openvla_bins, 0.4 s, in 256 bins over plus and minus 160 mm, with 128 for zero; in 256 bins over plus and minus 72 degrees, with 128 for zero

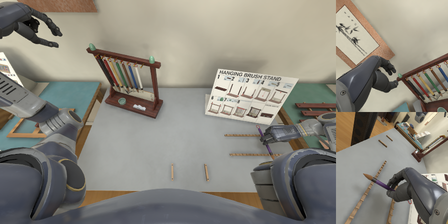R 535 163 607, -8 54 84, -100 -5 -7, 8, tips 15 35 125, 24 58 126, 7 58 126, -10 41 60, -21 40 54. L -378 -246 372, 10 -1 100, -14 99 3, 22, tips 15 -28 125, 24 -65 125, 6 -65 126, -10 -40 66, -22 -39 60. Base. Head 0 57. Camera 673, 0 -54 -84

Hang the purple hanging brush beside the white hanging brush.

128 125 124 128 128 128 0 128 128 128 128 128 128 128 128 128 128 128 128 128 128 128 128 128 128 128 128 128 59 128 128 128 128 128 128 128 128 128 128 128 128 128 128 128 128 128 128 128 128
